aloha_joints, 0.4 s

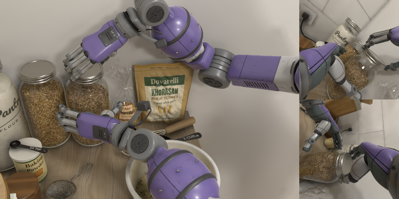R joints 76 47 -11 96 47 -86 -44, 607 -393 1164, 44 -48 -76, 74 67 1, 78, tips 20 5 125, 25 101 125, 4 95 126, -12 93 122. L joints 86 -13 -70 54 5 -19 129, 607 -334 1080, 9 -97 -22, -100 -8 -5, 96, tips 15 27 114, 21 -120 115, 4 -121 116, -13 -121 113. Torso joints 458. Camera 557 304 1583, -12 -78 -61, -99 14 2
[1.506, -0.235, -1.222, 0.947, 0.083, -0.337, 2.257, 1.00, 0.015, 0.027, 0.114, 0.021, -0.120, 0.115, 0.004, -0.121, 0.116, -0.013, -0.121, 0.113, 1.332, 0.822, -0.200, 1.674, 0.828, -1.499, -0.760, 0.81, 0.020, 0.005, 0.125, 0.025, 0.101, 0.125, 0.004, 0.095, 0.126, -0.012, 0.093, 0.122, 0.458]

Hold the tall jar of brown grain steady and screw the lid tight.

[1.500, -0.232, -1.220, 0.956, 0.079, -0.340, 2.257, 1.00, 0.015, 0.027, 0.114, 0.021, -0.120, 0.115, 0.004, -0.121, 0.116, -0.013, -0.121, 0.113, 1.344, 0.822, -0.201, 1.678, 0.832, -1.510, -0.756, 0.60, 0.019, 0.050, 0.115, 0.021, 0.070, 0.127, 0.004, 0.083, 0.125, -0.012, 0.093, 0.122, 0.459]
